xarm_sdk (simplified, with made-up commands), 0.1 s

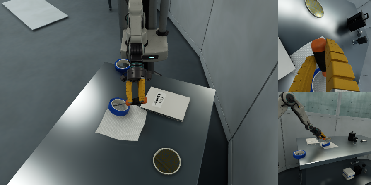R 665 26 858, 86 4 -51, 49 -39 78, 38. Camera 1259 60 1560, -68 -3 -73, -3 100 -1
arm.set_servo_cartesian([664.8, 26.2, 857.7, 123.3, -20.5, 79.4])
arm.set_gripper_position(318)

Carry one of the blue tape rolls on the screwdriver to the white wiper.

arm.set_servo_cartesian([666.9, 35.4, 848.2, 123.4, -21.7, 79.4])
arm.set_gripper_position(241)
